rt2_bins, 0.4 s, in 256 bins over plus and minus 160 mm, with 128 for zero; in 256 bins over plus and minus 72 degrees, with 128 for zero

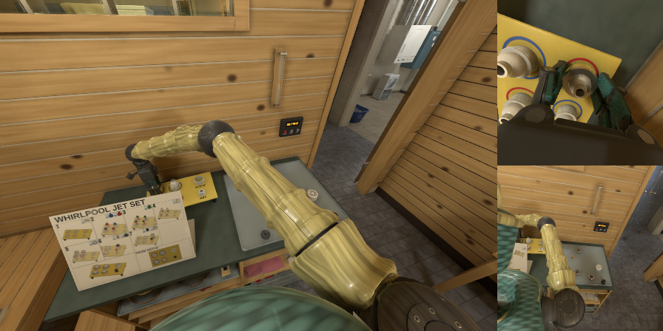R 890 214 82, 0 0 -100, 100 2 0, 55. Base. Head -22 40. Camera 129 -32 754, 71 -28 -64, -37 -93 0

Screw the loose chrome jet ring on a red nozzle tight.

0 128 128 127 128 128 94 141 128 128 128 128 128
